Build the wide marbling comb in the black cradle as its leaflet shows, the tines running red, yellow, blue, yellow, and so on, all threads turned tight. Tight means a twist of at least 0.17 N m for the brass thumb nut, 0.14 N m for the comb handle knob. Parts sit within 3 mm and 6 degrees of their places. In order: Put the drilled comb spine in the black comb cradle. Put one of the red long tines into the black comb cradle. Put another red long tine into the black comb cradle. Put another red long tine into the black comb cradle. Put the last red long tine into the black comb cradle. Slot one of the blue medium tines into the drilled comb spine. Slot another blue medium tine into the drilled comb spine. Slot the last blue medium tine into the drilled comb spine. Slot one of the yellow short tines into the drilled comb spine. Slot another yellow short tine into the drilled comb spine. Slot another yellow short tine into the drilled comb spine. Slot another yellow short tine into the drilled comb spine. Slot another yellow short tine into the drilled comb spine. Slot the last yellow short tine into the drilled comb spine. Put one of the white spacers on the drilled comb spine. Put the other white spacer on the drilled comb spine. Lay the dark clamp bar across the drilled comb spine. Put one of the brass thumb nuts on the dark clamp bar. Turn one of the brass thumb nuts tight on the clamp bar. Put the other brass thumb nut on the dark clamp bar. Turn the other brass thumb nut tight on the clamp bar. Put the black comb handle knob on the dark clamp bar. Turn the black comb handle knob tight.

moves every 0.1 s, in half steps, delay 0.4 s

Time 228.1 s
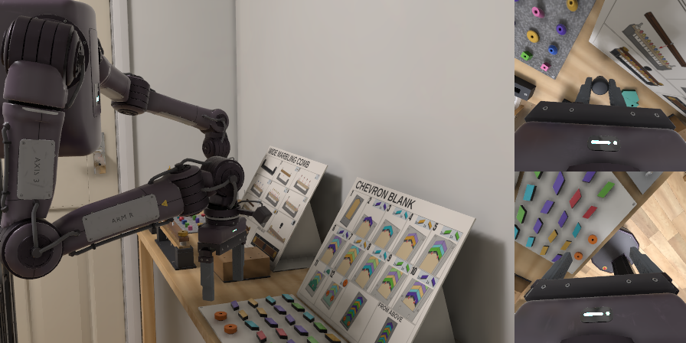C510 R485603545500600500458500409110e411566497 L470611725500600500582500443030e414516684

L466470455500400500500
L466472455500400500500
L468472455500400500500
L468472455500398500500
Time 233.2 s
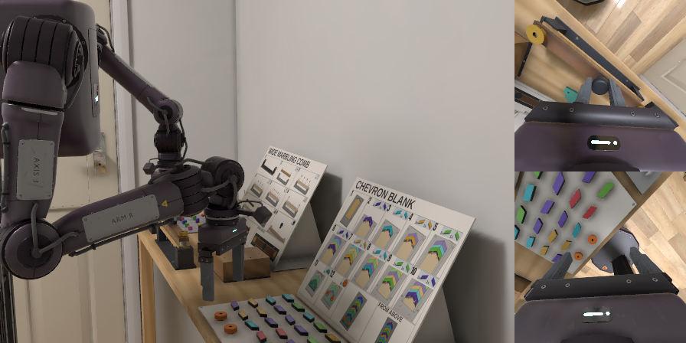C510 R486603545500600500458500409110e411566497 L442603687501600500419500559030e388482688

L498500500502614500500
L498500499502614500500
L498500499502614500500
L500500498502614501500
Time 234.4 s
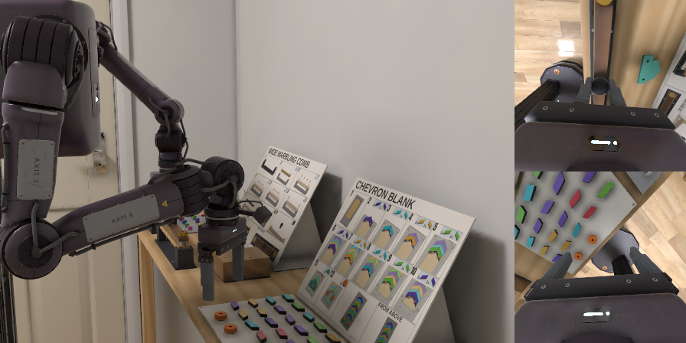C510 R486603545500600500458500409110e411566497 L443603688500600500600500496030e391480688

L497500497500614500500
L497500497500614500500
L497500497500614500500
L495500497500612500500
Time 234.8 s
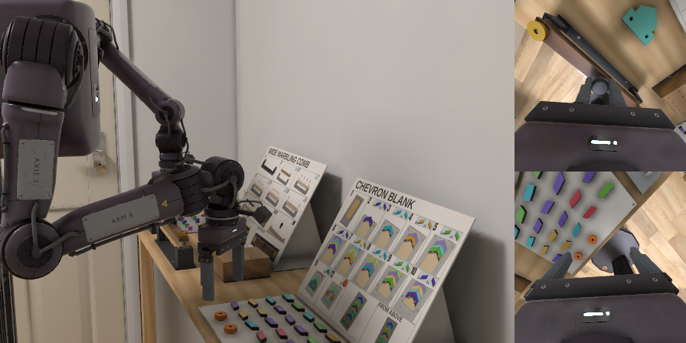C510 R486603545500600500458500409110e411566497 L443603687500600500561500421030e392478688

L495500497500612500500
L495500497500614502500
L495500497500614502500
L495500497500604500510
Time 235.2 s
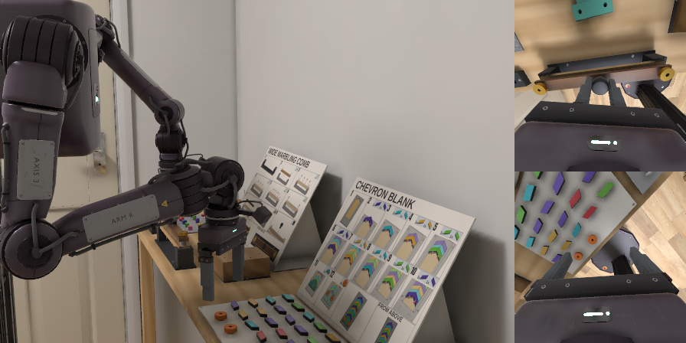C510 R486603545500600500458500409110e411566497 L443603687501600500479500402030e394476687

L496500499500564500509
hold
hold
hold
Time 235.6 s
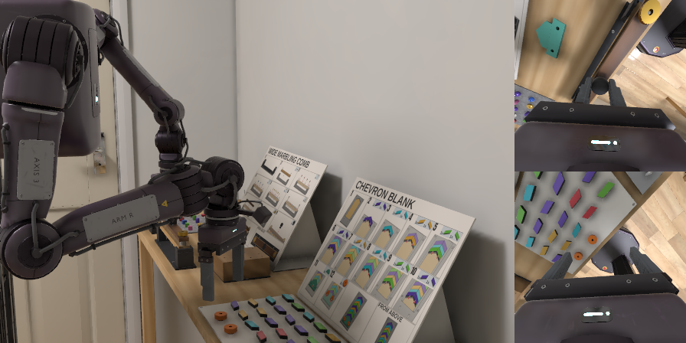C510 R486603545500600500458500409110e411566497 L443603687501600500413501451030e397474687

L498500499500500500500
L499496496500492500500
L499496496502450500500
L500498498502408500500
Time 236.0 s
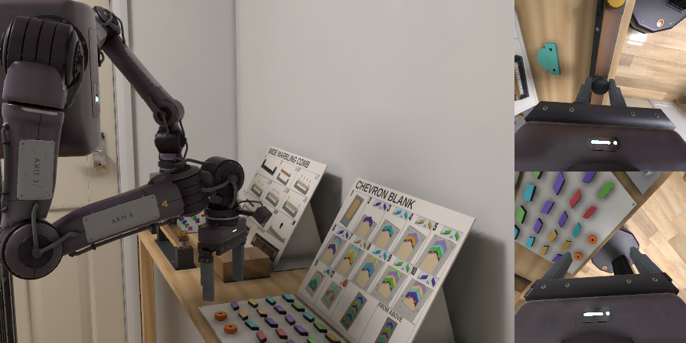C510 R486603545500600500458500409110e411566497 L443604687500600500408500460039e397474687

L498498499500390500500
L498498499500386500500
L498498499500386500500
L498498499500386500500
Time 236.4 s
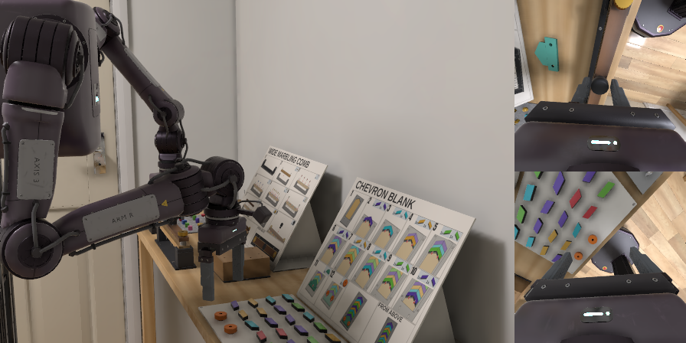C510 R486603545500600500458500409110e411566497 L443604687500600500429501429039e396475687

L500498498500386500500
L497498497500386500500
L498498499500386500500
L498498499500386500500
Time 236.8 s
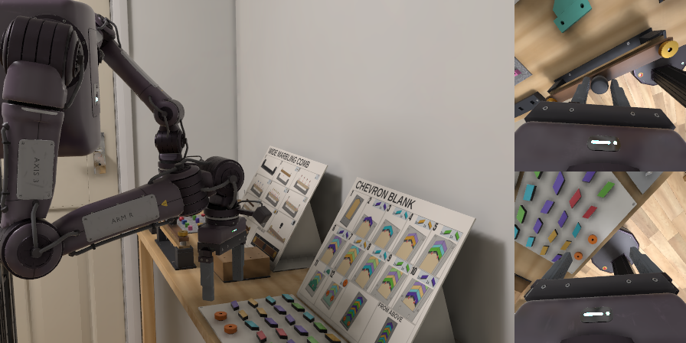C510 R486603545500600500458500409110e411566497 L443604687500600500509500400039e393478688

L500498498502386500500
L498498499502386500500
L497498497500386500500
L500498498500386500500
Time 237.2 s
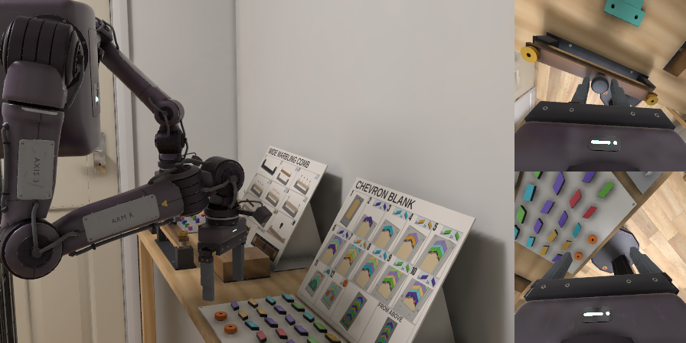C510 R486603545500600500458500409110e411566497 L443604687500600500583500444039e391479688

L498498499500386500500
L498498499500386500500
L498498499500386500500
L498498499500386500500
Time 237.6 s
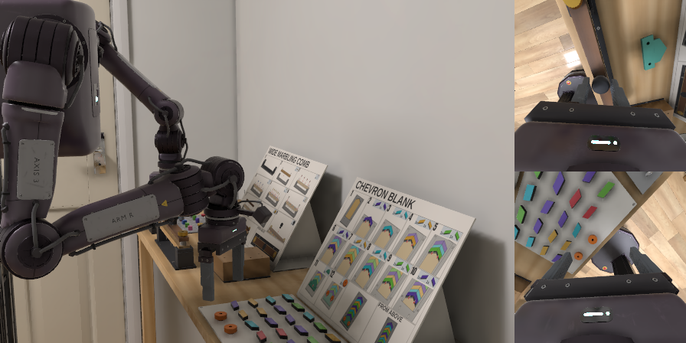C510 R486603545500600500458500409110e411566497 L443604687500600500596500529039e390481688

L500498498500386500500
L497498497500386500500
L500498498500386500500
L498498499500386500500
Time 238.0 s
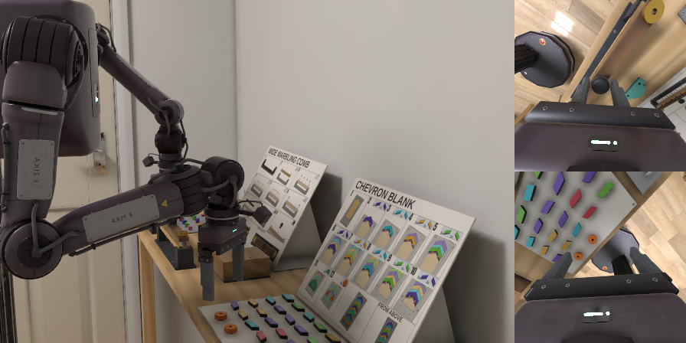C510 R486603545500600500458500409110e411566497 L443603687500600500539500592039e389481688

L500496498500386500500
L498496499500394500461
L498498499500434500500
L498498499502478500500
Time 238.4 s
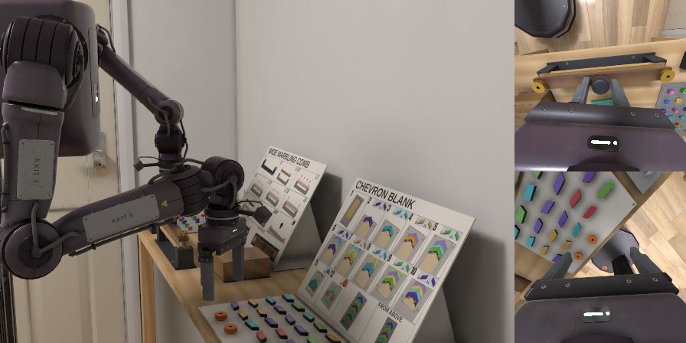C510 R486603545500600500458500409110e411566497 L443604687500600500464500593039e388482688

hold
hold
hold
L498498499500508500500
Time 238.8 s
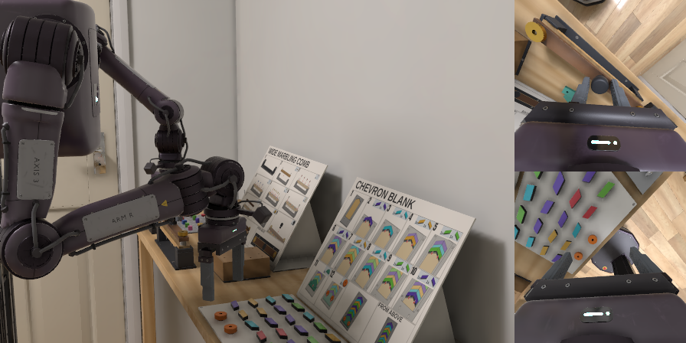C510 R486603545500600500458500409110e411566497 L443603687500600500416500554039e388482688

L498498499500548500500
L498500499500592500500
L498500499500610500500
L498500499500612500500
